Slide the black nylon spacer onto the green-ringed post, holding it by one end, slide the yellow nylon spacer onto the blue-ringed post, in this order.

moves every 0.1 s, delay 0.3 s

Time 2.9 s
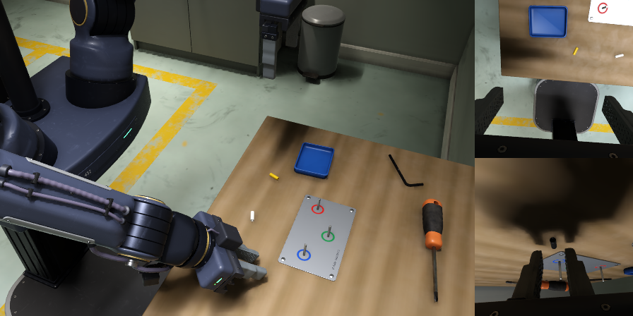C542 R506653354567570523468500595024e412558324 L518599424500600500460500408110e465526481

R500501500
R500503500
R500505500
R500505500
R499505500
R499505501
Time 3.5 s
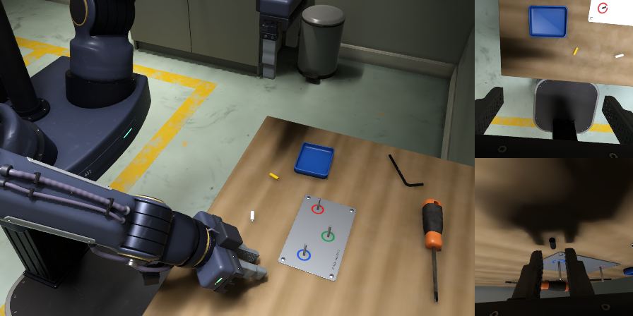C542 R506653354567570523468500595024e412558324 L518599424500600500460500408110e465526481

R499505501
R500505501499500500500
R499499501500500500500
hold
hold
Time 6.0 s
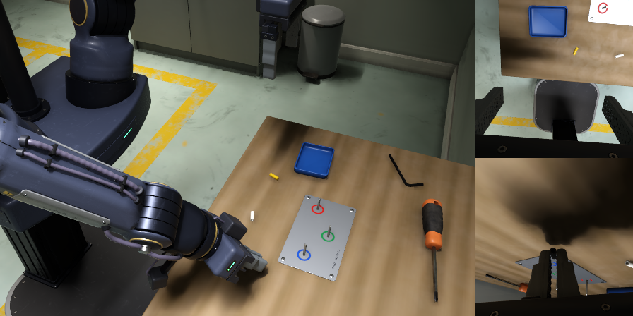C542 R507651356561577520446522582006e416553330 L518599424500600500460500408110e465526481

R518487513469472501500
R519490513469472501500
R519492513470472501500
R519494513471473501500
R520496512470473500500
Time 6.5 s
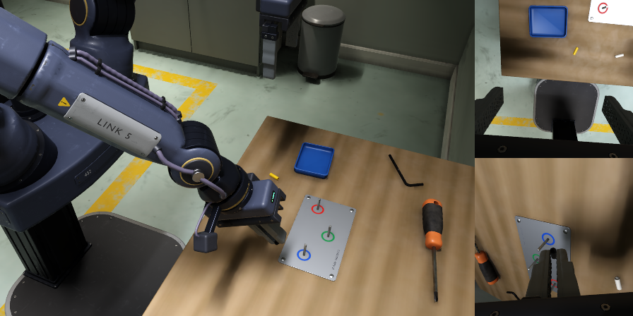C542 R516643362553585504417550525006e426542348 L518599424500600500460500408110e465526481

R520498512470473500500
R520499512470472501500
R521500511470472501500
R521502510470472501500
R519504510472474500500
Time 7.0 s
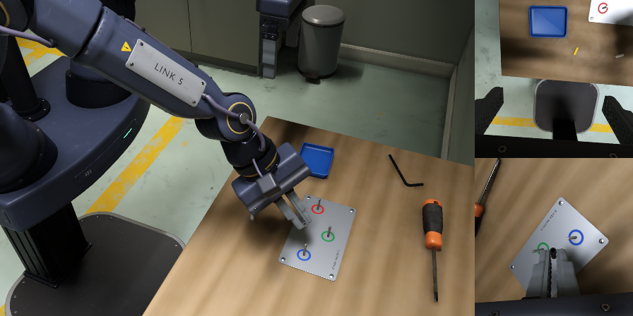C542 R526641368554583485421544457006e436540365 L518599424500600500460500408110e465526481

R516506508475477500500
R510507505481482500500
R506507503486487500500
R502505501492493500500
R500502500497497500500
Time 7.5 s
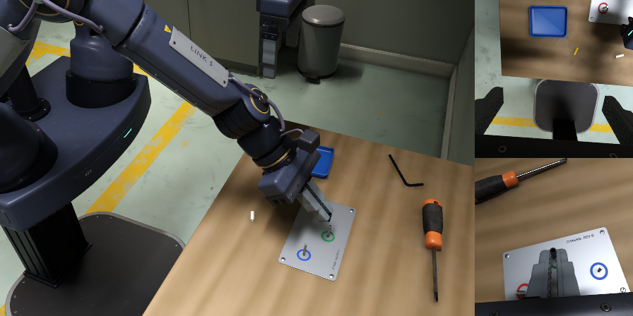C542 R536644372562573473452509413006e445543380 L518599425500600500460500408110e465526481

hold
hold
hold
hold
hold
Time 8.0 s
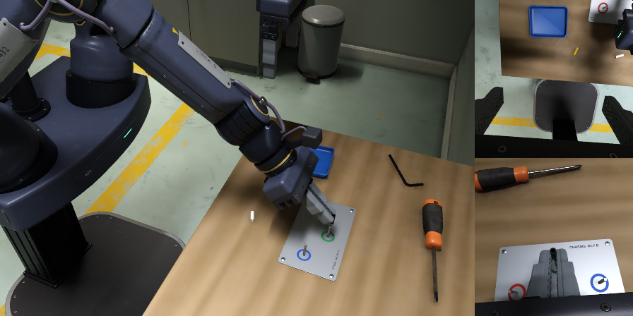C542 R538646373565571472460500408006e448545384 L518599425500600500460500408110e465526481

R498499499
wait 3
R499500500
R498502500
R498504500
R498505500
R499505500
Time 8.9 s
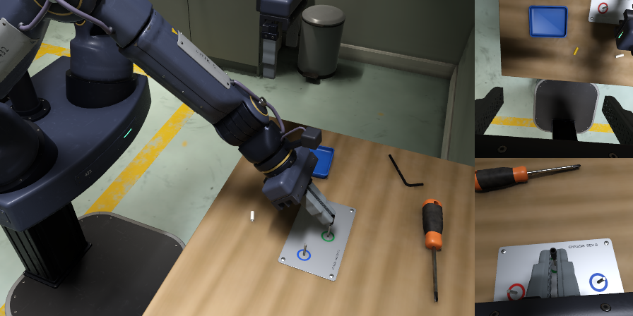C542 R537646372565571472460500408006e447545383 L518599425500600500460500408110e465526481

R499505500
R499505500
R499505500
R499505500
R499506500
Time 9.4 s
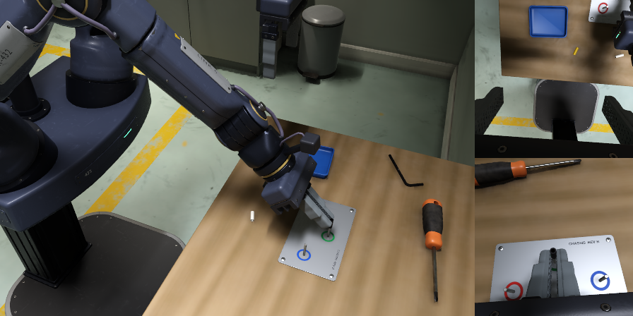C542 R537649372565571472460500408006e449547383 L518599425500600500460500408110e465526481

R499505500
R499505500
R499505500
R499506500
R499505500
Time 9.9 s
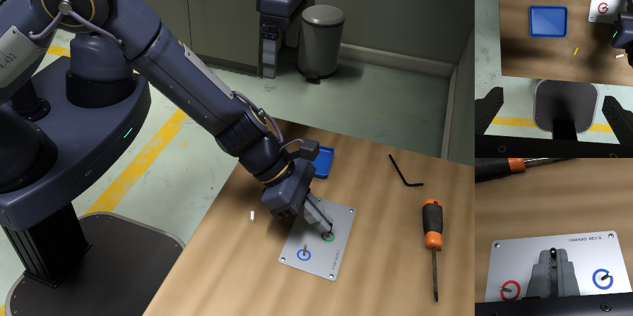C542 R537652372565571472460500408006e450549383 L518599425500600500460500408110e465526481

R499505500
R499505500
R499505500
R499499500
hold
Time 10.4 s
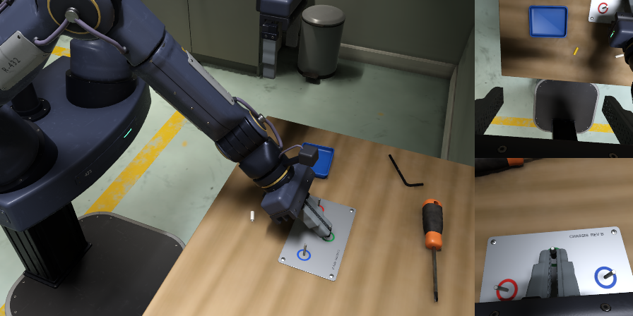C542 R537655372565571472460500408006e452551383 L518599425500600500460500408110e465526481

hold
hold
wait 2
R499499500500500500518
hold
hold
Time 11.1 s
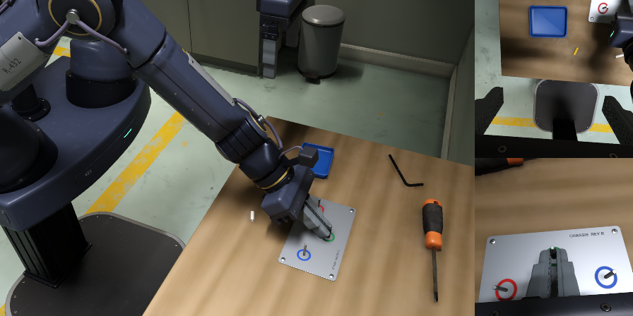C542 R537655372565571472460500408006e452551382 L518599425500600500460500408110e465526481

hold
hold
hold
hold
hold
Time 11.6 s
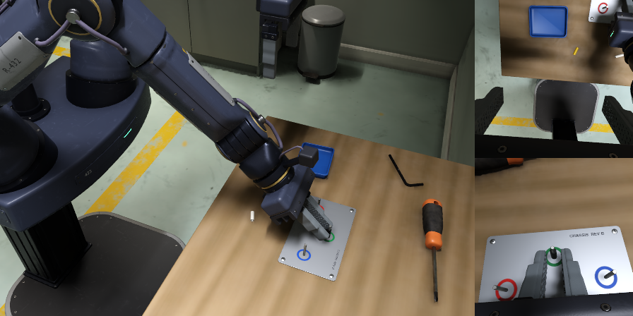C542 R537655372565571472460500408023e452551382 L518599425500600500460500408110e465526481

R497490501 L499499500500500500483
R495480500501500501500 L499501500500500499466
R486471494501500503500 L498508497497502496500
R477468486501500503500 L498518494494504492460
R469469478501500503500 L499530490492506488470
R465472472501500503500 L499539487491507485467
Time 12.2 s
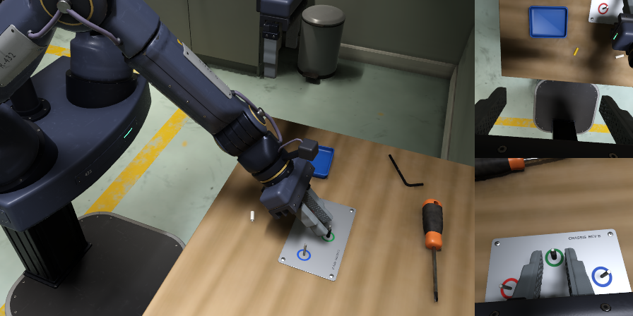C542 R536650372564572472460500408024e450548383 L518599424501600500460500408096e465526481

R463477470502500504500 L499543485490508484500
R462480470502500504500 L499545486490508484478
R461481469501500504500 L499546486489508483500
R462483471501500503500 L499544487490507484500
R468486475501500503500 L498537489491506487500
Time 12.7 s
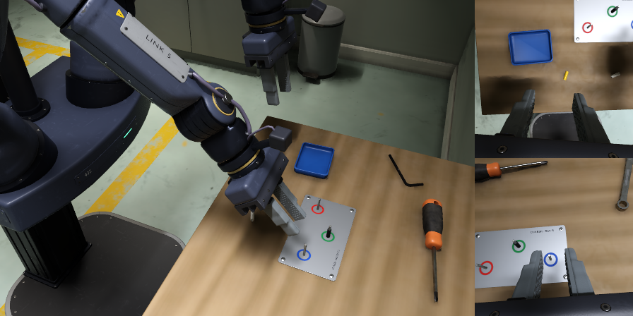C542 R520636360560576474460500408024e434534376 L518617418522596483449497414035e462525484

R475490481501500502500 L498530492493506490500
R477492484501500502500 L498528493493505491500
R476491484501500502500 L497530493493505491500
R472490480501501503500 L497532493492506489500e472525408
R474491480501500503500 L499528495493505488500e481534421
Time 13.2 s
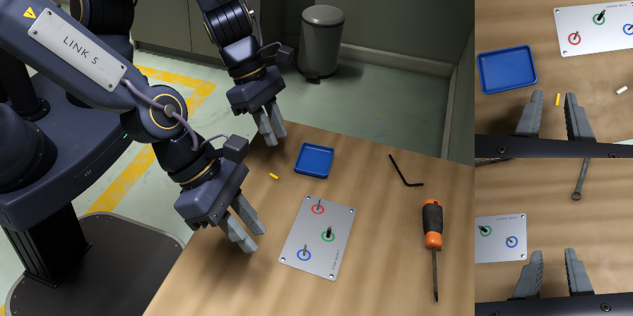C542 R504628347556579476460500408024e416527364 L518637413540585466439497421024e462526472

R479493485 L502521498494504489500
R487495491500500501500 L501514500496503493500
R493497497 L500507501498501496500
hold
L499501500
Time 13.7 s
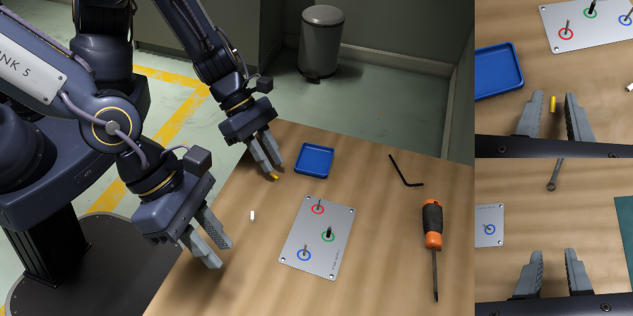C542 R492624338553582477460500408024e402526358 L517651410550572453432500427024e453538436

hold
hold
hold
hold
hold
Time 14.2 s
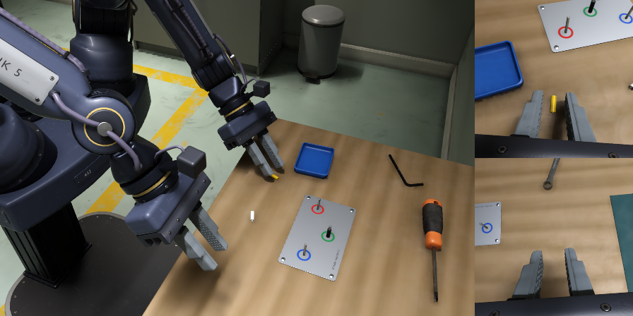C542 R491624338553582477460500408024e400525357 L517653410552571452432500427024e452541431

L499498502
R500499502
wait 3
L499501501
L499503501
L500505501
L500505500
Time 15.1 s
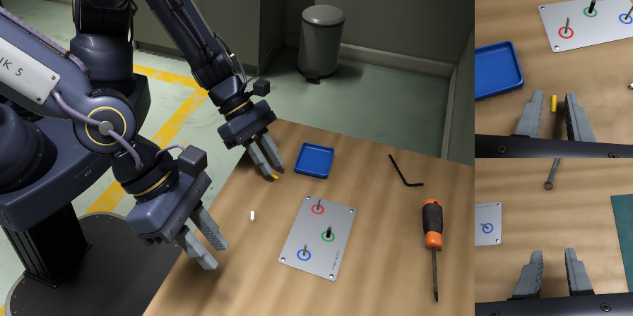C542 R491624338553582477460500408024e400525357 L517653410552571452432500427024e452541432

L499505501
L499505501
L499505501499499500500
L500505500
L499504501500500500500
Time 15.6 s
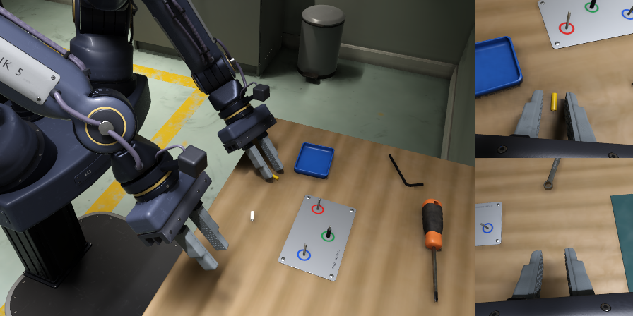C542 R491624338553582477460500408024e400525357 L517655410552571452432500427024e453543430

L499499501501500500476
hold
hold
hold
hold
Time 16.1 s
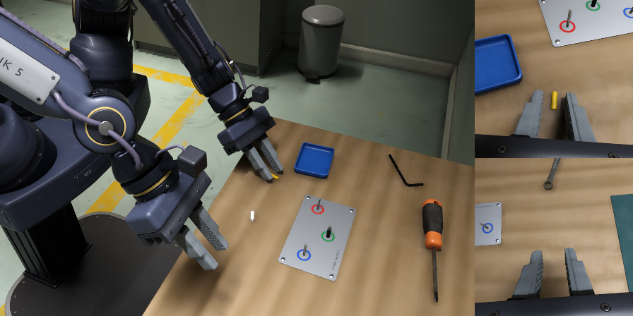C542 R491624338553582477460500408024e400525357 L517656410552571452432500426024e453544428

hold
hold
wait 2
L501493500496493507500
L502487499492485515500
L504481494489478522500
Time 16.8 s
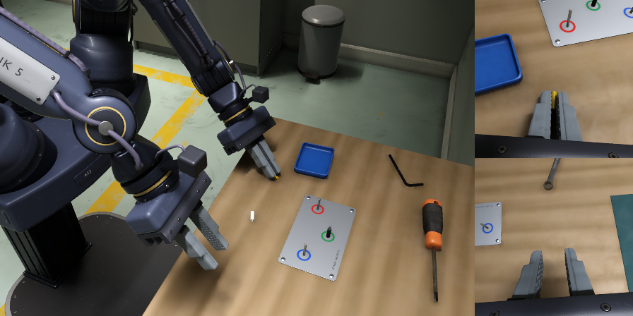C542 R491624338553582477460500408024e400525357 L517656410552571452432500426006e453544429

L505478488487474525500
L506477482486472527500
L506481478486472526500
L507484475486471527500
L506489474486472527500
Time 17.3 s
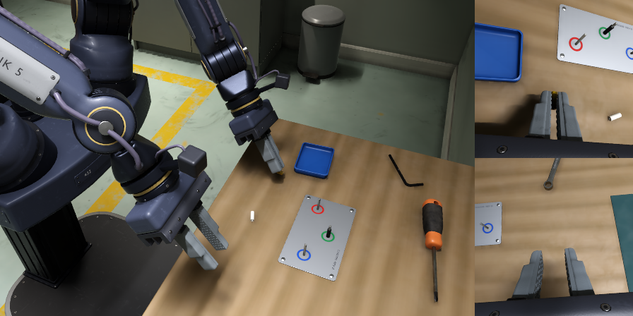C542 R491624338553582477460500408024e400525357 L519648406543579456465470411006e461534448

L506491472485472528500
L505494471486473527500
L504496471486473526500
L504497470486472526500
L504499470486472526500
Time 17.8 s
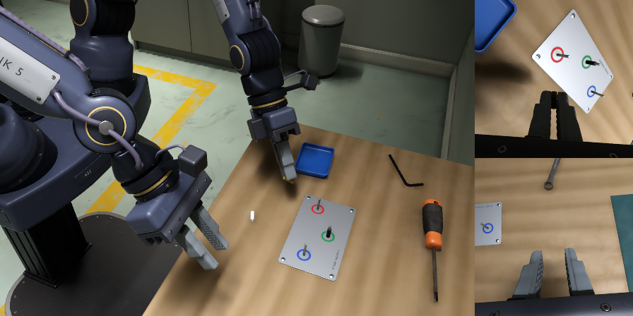C542 R491624338553582477460500408024e400525357 L522642393526585454531447421006e476536467

L504499469485472527500
L504501470485472527500
L503502470486472526500
L502505471487474524500
L502506475488476522500
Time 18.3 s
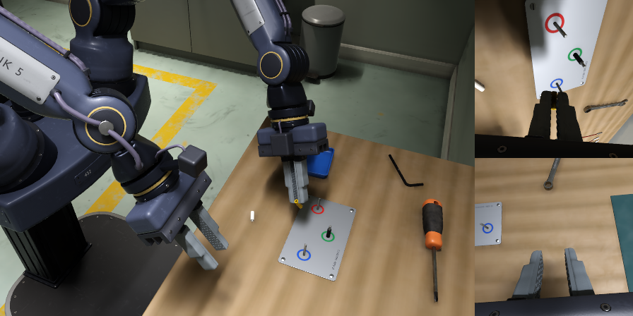C542 R491624338553582477460500408024e400525357 L525641377511581442585462463006e485545465

L502507482490481518500
L501506490493487512500
L500505496496493506500
L499502499499497502500
hold
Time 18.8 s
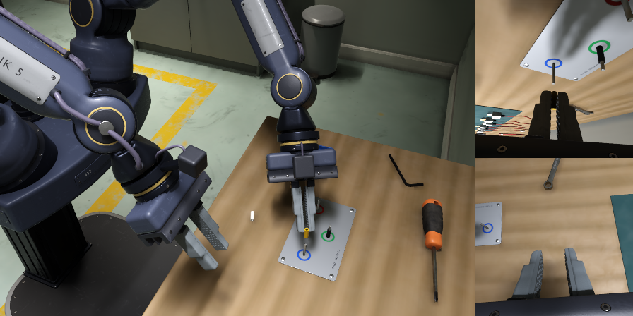C542 R491624338553582477460500408024e400525357 L526644364507572431600496507006e491555461

L499499501500500500500
hold
hold
hold
L499501500
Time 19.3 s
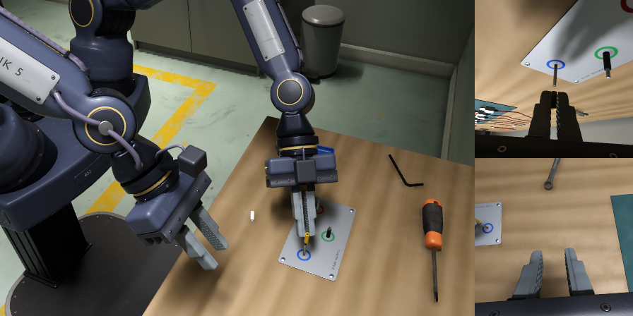C542 R491624338553582477460500408024e400525357 L526646363508571430599500511006e493557460

L499502500
L499504500
L500504501
L500505501
L499505501
L499506501
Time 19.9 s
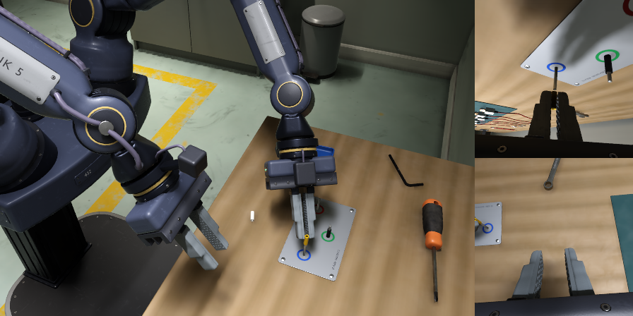C542 R491624338553582477460500408024e400525357 L526647363508571430599500511006e493558460

L499505500
L499505500
L499505500
L499505501
L499505501
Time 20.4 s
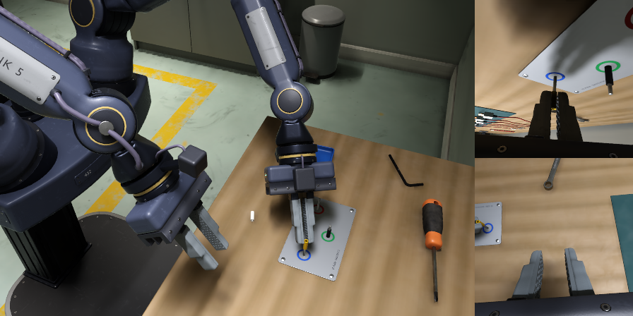C542 R491624338553582477460500408024e400525357 L526650363508571430599500511006e494560460

L499506501
L499506501
L499505500
L499505500
L499505501
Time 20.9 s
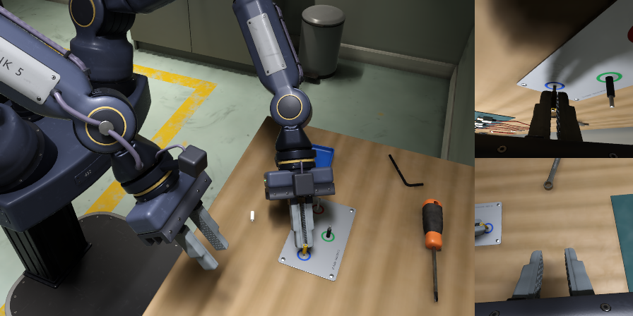C542 R491624338553582477460500408024e400525357 L526653363508571430599500511006e496562460

L499505501
L499505501
L500499500500500500500
L499499501
hold
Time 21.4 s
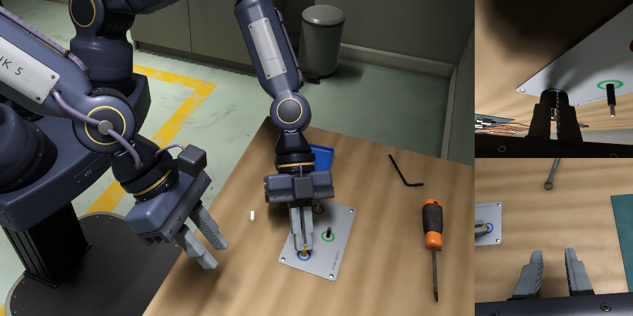C542 R491624338553582477460500408024e400525357 L526655363508570429599500511006e497564460

hold
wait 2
L499499500500500500518
L499500500501500500500
hold
hold
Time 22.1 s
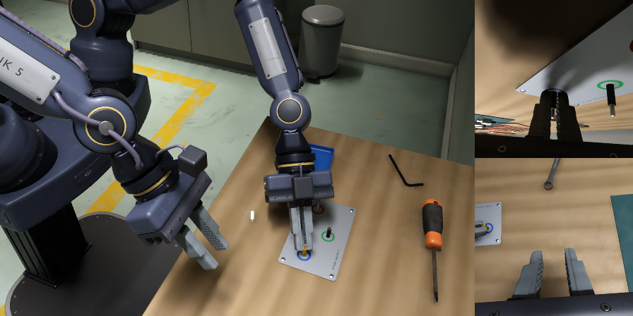C542 R491624338553582477460500408024e400525357 L526655363508570429599500511006e497564460

L500499501
hold
hold
L499492502
L499482504
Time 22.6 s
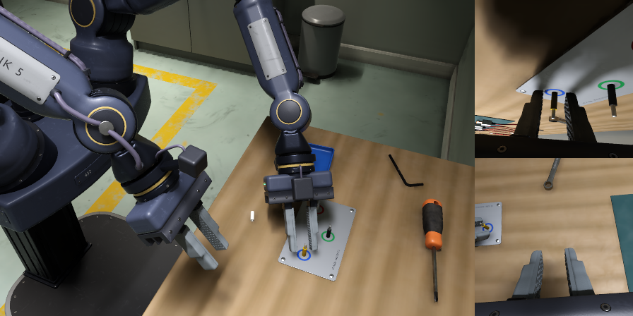C542 R491624338553582477460500408024e400525357 L526655363508571430599500511024e496564459

L499470509
L498463516
L496463522
L496468526
L497477524
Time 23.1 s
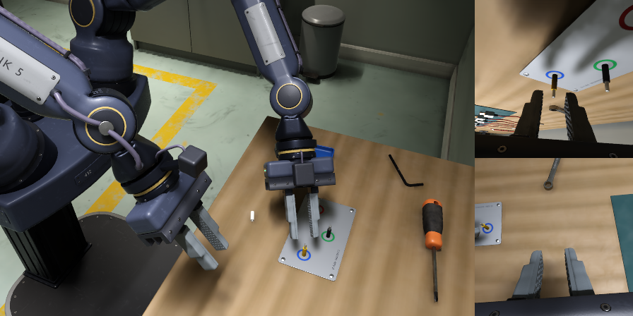C542 R491624338553582477460500408024e400525357 L526647365508571430599500511024e494558461

L497485518
L498492511
L499496506
hold
hold
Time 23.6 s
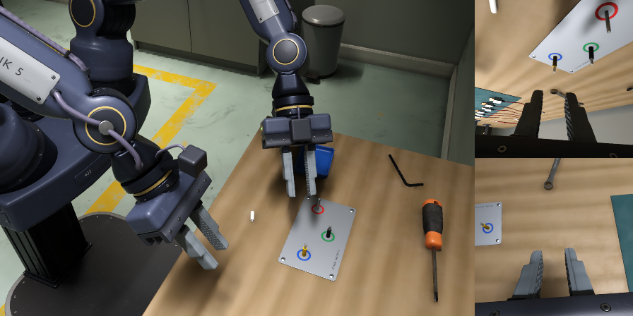C542 R491624338553582477460500408024e400525357 L525634376508571430599500511024e488547472

hold
hold
hold
hold
hold
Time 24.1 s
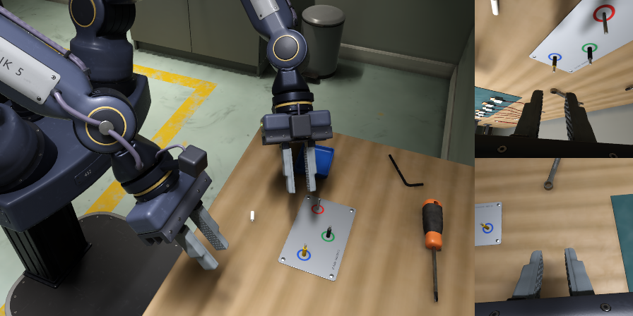C542 R491624338553582477460500408024e400525357 L525634377508571430599500511024e488546473

hold
hold
hold
hold
hold
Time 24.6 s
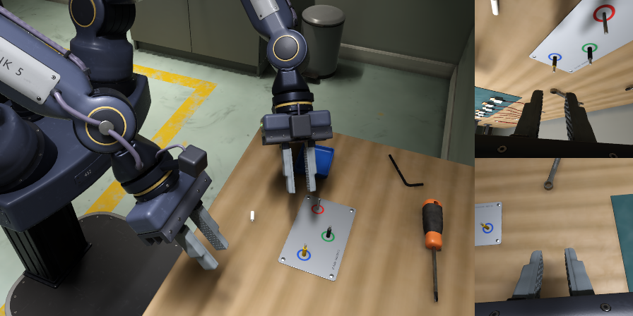C542 R491624338553582477460500408024e400525357 L525634377508571430599500511024e488546473

done
